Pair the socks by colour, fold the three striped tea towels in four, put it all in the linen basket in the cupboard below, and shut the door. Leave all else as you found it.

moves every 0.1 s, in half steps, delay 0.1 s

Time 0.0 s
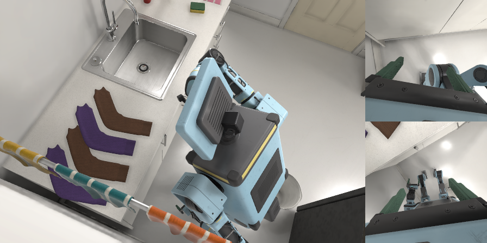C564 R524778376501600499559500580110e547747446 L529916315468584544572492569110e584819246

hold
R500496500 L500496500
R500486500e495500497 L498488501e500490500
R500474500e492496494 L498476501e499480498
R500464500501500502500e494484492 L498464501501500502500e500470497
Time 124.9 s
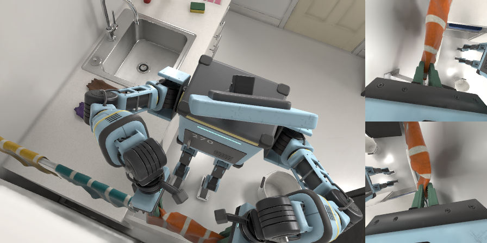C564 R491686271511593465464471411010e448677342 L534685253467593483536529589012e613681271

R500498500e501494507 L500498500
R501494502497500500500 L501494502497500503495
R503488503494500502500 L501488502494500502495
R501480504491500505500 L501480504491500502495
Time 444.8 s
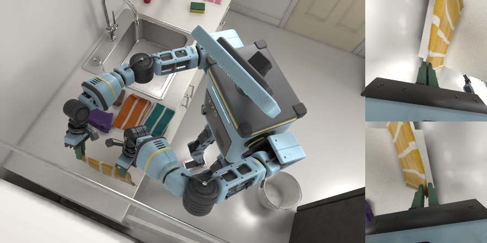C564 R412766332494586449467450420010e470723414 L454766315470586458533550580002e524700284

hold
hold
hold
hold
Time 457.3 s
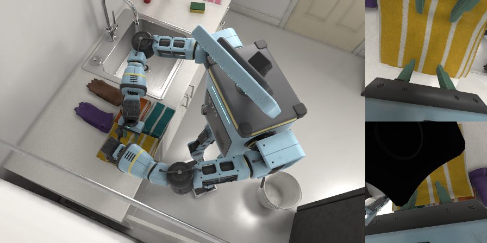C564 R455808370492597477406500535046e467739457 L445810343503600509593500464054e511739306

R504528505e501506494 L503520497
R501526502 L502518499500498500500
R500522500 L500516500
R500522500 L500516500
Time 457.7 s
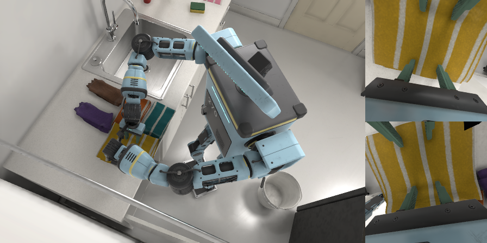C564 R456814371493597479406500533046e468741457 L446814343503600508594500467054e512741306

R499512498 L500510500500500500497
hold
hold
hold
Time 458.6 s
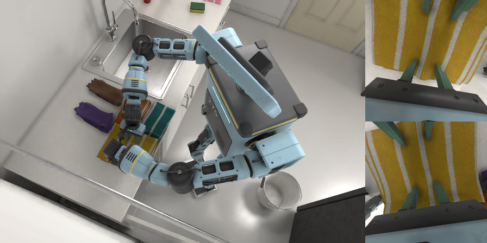C564 R456816371493597478405500533041e468742456 L446815343502600508594500467047e512741306

R498508501502500499493 L500510500502500499492
hold
hold
hold
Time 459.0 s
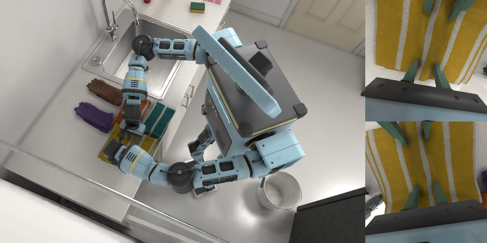C564 R456816371493597479405500533034e468742456 L446815343503600508594500467039e512741306

R498508501500502500494 L500510500500500500493
hold
R498508501500500500500
hold
R498508501500500500493 L500510500500500500492
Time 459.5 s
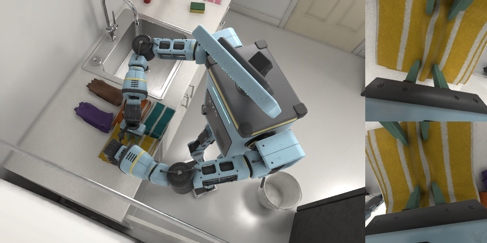C564 R456816371493597478406500533029e468742456 L446815343502600508594500467033e512741306

hold
hold
hold
R497508503502500499493 L500508500502500499493
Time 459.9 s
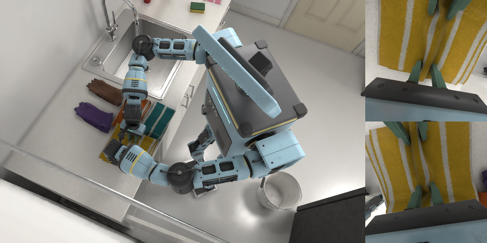C564 R456816371493597478406500533024e468742457 L446815343502600508594501467026e512741306

hold
hold
hold
R498508501501500502493 L500508500499500498493
hold
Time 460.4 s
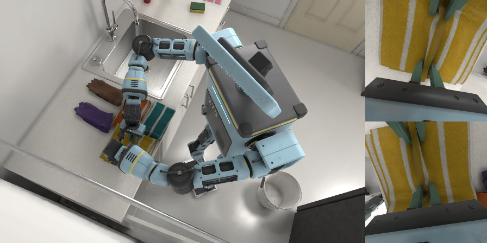C564 R456816371493597478406500533013e468742456 L446815343502600508595501467014e512741306

hold
hold
R500508503502500499495 L500508500502500499493
hold
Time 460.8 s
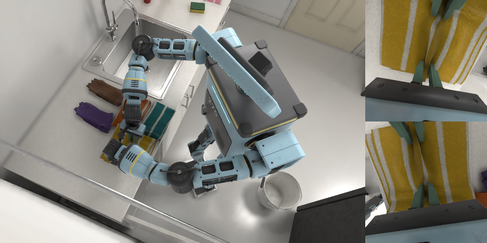C564 R456815371492597478406500533008e468742456 L446815343503600508595500467012e512741307

hold
hold
L502508499500500500494
hold
hold
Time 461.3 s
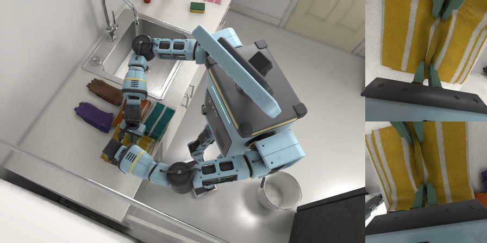C564 R456815371493597479405500533007e468742456 L446815343502600508595500467011e512741306

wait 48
L500506500
R500506503
L502504499
hold
R500504503 L499502498
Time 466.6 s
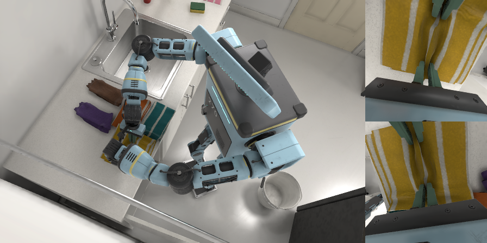C564 R456815371493597479405500533007e468742456 L446815343502600508595500467011e512741306

hold
hold
hold
L502502499500500500510
L502500499500500500512
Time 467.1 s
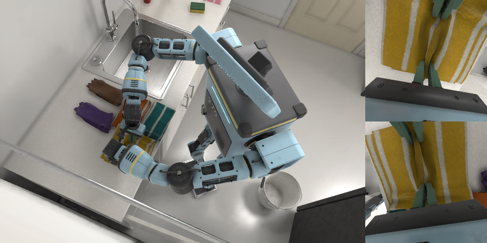C564 R456815371493597479406500533006e468742456 L446814343503600508595500467013e512741306

L500496500
hold
L504504499
L506510498
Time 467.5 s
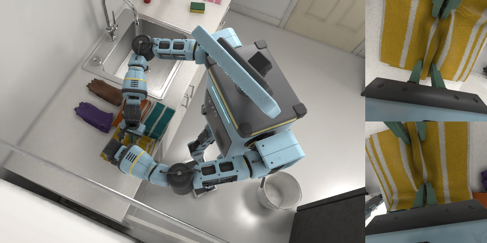C564 R456815371493597479406500533006e468742456 L446814343502600508595500467023e512741305

L503510497
L502508499
L502508499499500498493
hold
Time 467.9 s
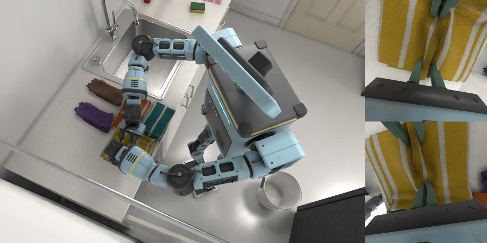C564 R456815371493597479406500533006e468742456 L446815343502600508595501467022e512741305

hold
hold
L500508500502502499494
hold
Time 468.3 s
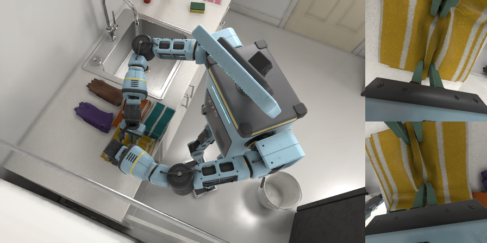C564 R456815371493597479406500533006e468742456 L446815342503600508594500467014e512741305

L500508500500500500500
L500508500500500500493
L502506499500500500500
hold
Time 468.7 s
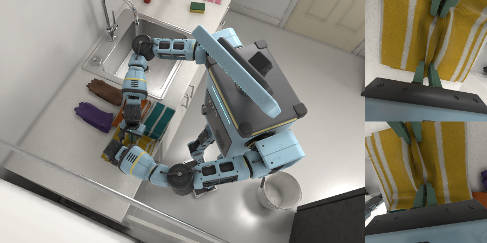C564 R456815371493597479406500533006e468742456 L446815342503600508594500467012e512741305

L500506500
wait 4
L500504500
hold
L500502500
hold
hold
L500500500500500500506
L498496501500500500510
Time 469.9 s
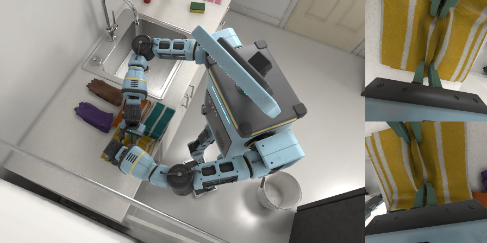C564 R456815371493597479406500533006e468742456 L446814343503600508594500467013e512741305

L498494501500500500506
L497496503500500500504
L496498501
L494498502500500500507
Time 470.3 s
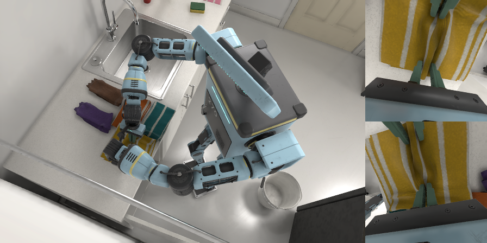C564 R456815371493597479406500533006e468742456 L446813343502600508594500467026e512741305

L493500504
L493502504
L495506504
L498510501
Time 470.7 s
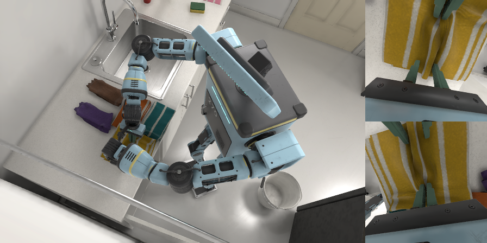C564 R456815371493597479406500533006e468742456 L445813343502600508594500467033e511741308

L499512498
L499512498
L500508500
L500508500502500499497
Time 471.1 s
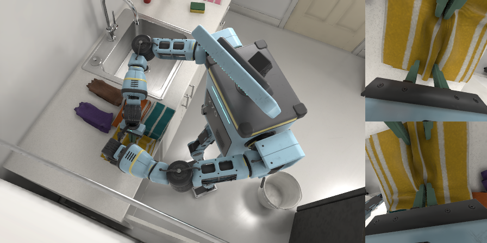C564 R456815371493597479406500533006e468742456 L444815343502600508594501467033e512742308

L500508500502500499493
hold
hold
hold
L500508500500500500494
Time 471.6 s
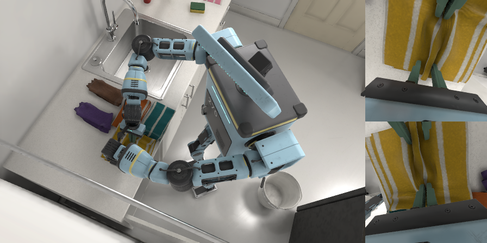C564 R456815371493597479406500533006e468742456 L444815343503600508594500467027e512742308

hold
hold
hold
L500508500500500500493
hold
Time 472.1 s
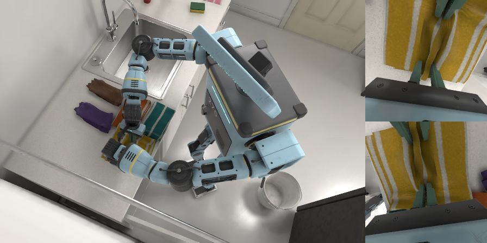C564 R456815371493597479406500533006e468742456 L444815343503600508594500467017e511742308

hold
hold
L500508500500500500494
hold
hold
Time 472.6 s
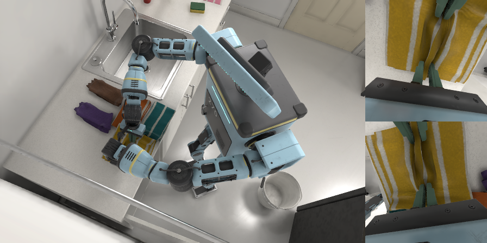C564 R456815371493597479406500533006e468742456 L444815343502600508594501467014e511742308

hold
L500506500502500499493
hold
hold
hold
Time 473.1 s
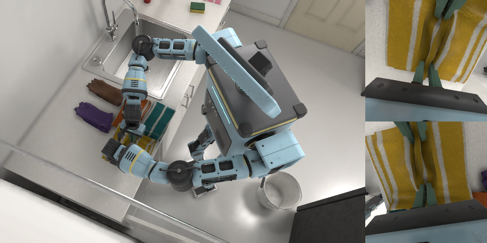C564 R456815371493597479406500533006e468742456 L444815343503600508594500467012e511742308

L500506500500500500494
hold
hold
L500504500
hold
L500502500
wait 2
L500500500500498500507
L502498499500498500510
L502496499500500500507
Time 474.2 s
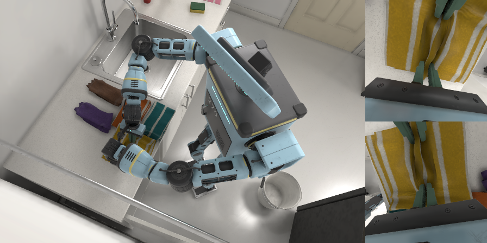C564 R456815371493597479406500533006e468742456 L445814343502600508595500467019e512742307

L502496499500500500504
L506496501
L509498505500500500508
L509500508
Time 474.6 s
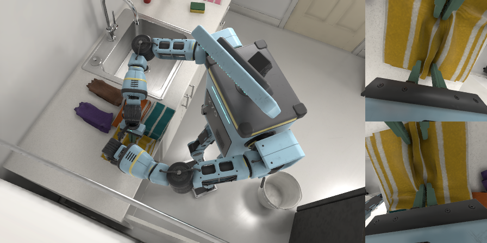C564 R456815371493597479406500533006e468742456 L446813343502600508595500467032e512741306

L509502508
L505506503e500496500
L503510500
L500512500
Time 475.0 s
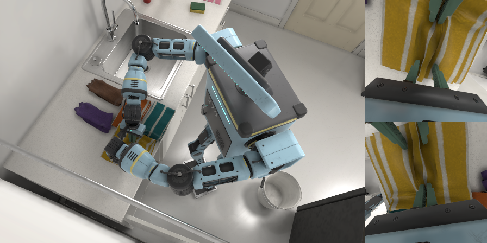C564 R456815371493597479406500533006e468742456 L447814345502600508595501467033e512740305

L500512500
L500510500
hold
L500510500500500497493
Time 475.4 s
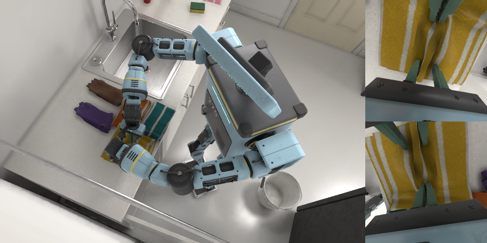C564 R456815371493597479406500533005e468742456 L447815345502600508595501467033e512741305

hold
L500508500500500500500
hold
L500508500500500500494
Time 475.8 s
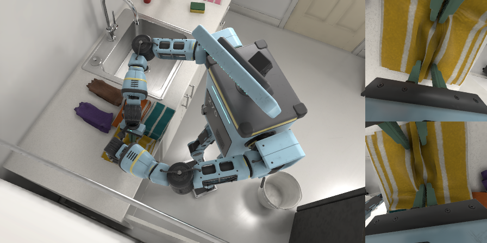C564 R456815371493597479406500533006e468742456 L447815345502600508595500467027e512741306

hold
L502508499502500499493
hold
hold
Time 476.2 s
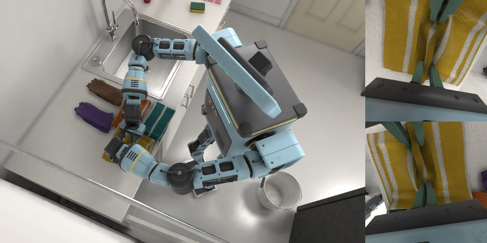C564 R456815371493597479406500533006e468742456 L447815345502600509595500467015e512741305

L500508500499500498495
hold
hold
hold
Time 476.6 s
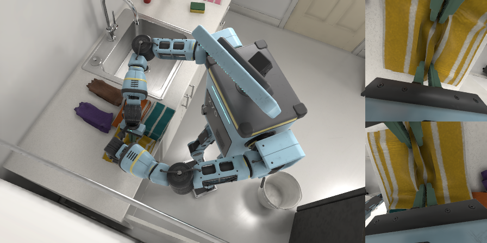C564 R456815371493597479406500533006e468742456 L447815345503600508595500467011e512741306

L502508499500500500496
hold
hold
L500508500
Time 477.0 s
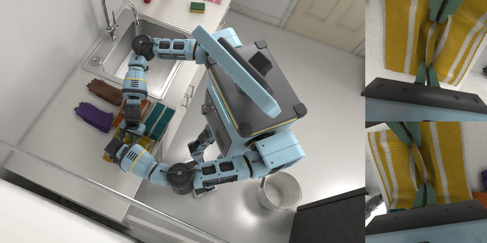C564 R456815371493597479406500533006e468742456 L447815345503600508595500467006e512741306

hold
hold
L500506500
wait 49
L500504500
L500502500
hold
hold
R498496501 L500494500
R498484501 L499482498
R500472500500500500495 L499470498500500500495
R500464497 L502464499
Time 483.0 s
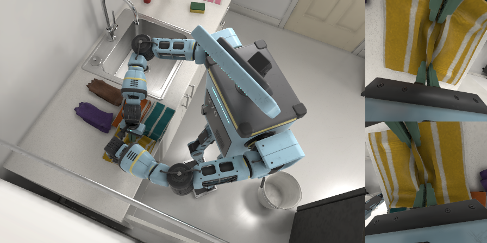C564 R456813371493598479406500533004e467740457 L447812345503600508594500467005e512739304

R500462497 L502464499
R500464500 L500464497
R500470500 L499472498
R502480499 L499480498
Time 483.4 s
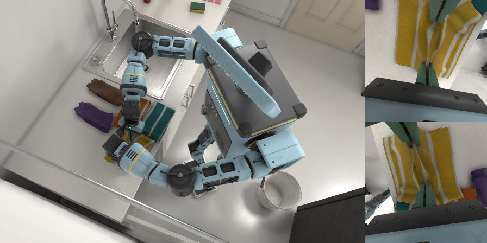C564 R456805371493597479406500533003e467737457 L447804344503600508595500467003e512735302

L502490499
R500498500
L500502500
hold
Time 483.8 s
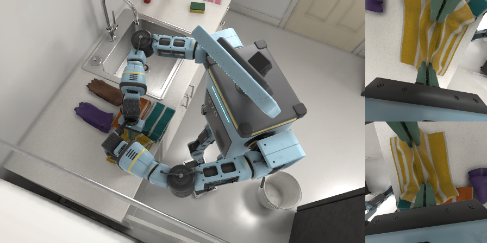C564 R456803370493597479406500533003e467736457 L447802344503600508595500467003e512734302

hold
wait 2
R502486499e499486498 L502486499e501484494
R502468496498502501500e497476500 L502468496501502502500
R503450495500502503500 L502448493
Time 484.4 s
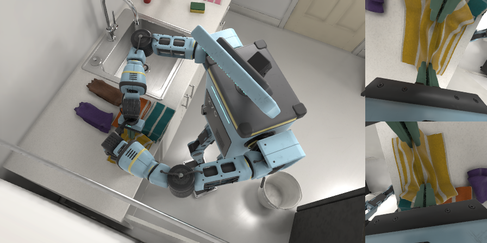C564 R456799370492597478406500533003e467733458 L447798344502600508594501467003e512731301

R508440494 L505440493501502502500
R508434494500500503500 L504434492
R505436493500502503500 L504436492501502502500
R503450495500502503500 L503450495501502502500
